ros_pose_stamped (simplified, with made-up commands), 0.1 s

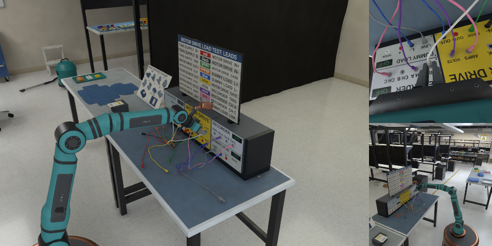R 938 -152 206, 71 -10 -70, 14 99 0, 10. Camera -125 -1305 1070, 56 69 -46, 77 -64 -2
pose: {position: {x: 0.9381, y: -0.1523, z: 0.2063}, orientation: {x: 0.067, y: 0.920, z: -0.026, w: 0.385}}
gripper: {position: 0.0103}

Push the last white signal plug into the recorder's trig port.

pose: {position: {x: 0.9676, y: -0.1679, z: 0.1913}, orientation: {x: 0.064, y: 0.920, z: -0.026, w: 0.386}}
gripper: {position: 0.0000}
